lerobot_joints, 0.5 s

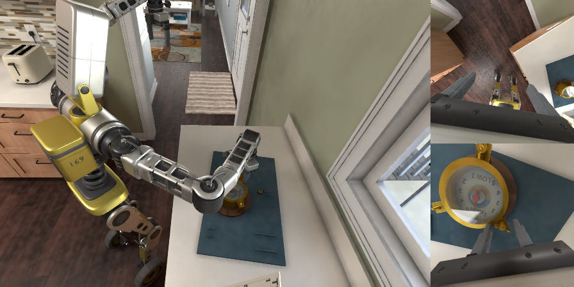R joints 92 81 -93 96 -90 88 -141, 400 -458 99, 0 0 -100, 41 91 0, 44. L joints 141 7 -131 36 -36 115 -157, 487 154 465, 0 0 -100, 0 -100 0, 110. Torso joints 461. Base. Camera -151 -737 846, 56 45 -69, 67 -74 6
{"right_j1.pos": 91.7, "right_j2.pos": 80.9, "right_j3.pos": -93.4, "right_j4.pos": 95.8, "right_j5.pos": -89.9, "right_j6.pos": 88.4, "right_j7.pos": -140.8, "right_grip.pos": 40, "left_j1.pos": 141.1, "left_j2.pos": 6.5, "left_j3.pos": -131.1, "left_j4.pos": 36.0, "left_j5.pos": -35.9, "left_j6.pos": 114.8, "left_j7.pos": -157.4, "left_grip.pos": 100, "t1.pos": 461.1, "forward.pos": 0.0, "left.pos": 0.0, "turn_left.pos": 0.0}

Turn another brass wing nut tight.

{"right_j1.pos": 90.7, "right_j2.pos": 80.9, "right_j3.pos": -92.2, "right_j4.pos": 95.8, "right_j5.pos": -90.0, "right_j6.pos": 88.5, "right_j7.pos": -162.9, "right_grip.pos": 40, "left_j1.pos": 141.1, "left_j2.pos": 6.5, "left_j3.pos": -131.1, "left_j4.pos": 36.0, "left_j5.pos": -35.9, "left_j6.pos": 114.8, "left_j7.pos": -157.4, "left_grip.pos": 100, "t1.pos": 461.1, "forward.pos": 0.0, "left.pos": 0.0, "turn_left.pos": 0.0}
